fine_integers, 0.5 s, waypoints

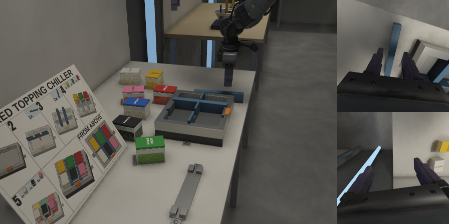R 255 -194 297, 0 0 -100, 0 100 0, 94. L 2 220 90, 0 0 -100, 9 100 0, 44. Base. Camera 58 1447 594, 13 -87 -47, -99 -14 -2
25525,-19414,29655,-3,31413,-3,9400,241,22048,8950,1339,31387,12,4442,0,0,0

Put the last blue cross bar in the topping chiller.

25518,-19416,29648,1,31416,0,9400,225,22056,4817,1203,31393,11,4442,-3,-1,1
